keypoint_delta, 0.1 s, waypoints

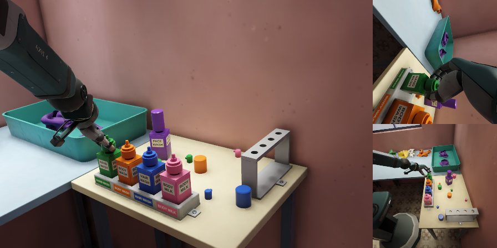R -234 355 827, 46 84 30, -54 0 84, 33, tips 15 22 125, 24 70 126, 6 71 125. Base. Camera 1269, -3 35 93, 100 7 0

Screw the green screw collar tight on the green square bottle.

R501499502490503509507503483t500503500i500497500m500497500 B500500500
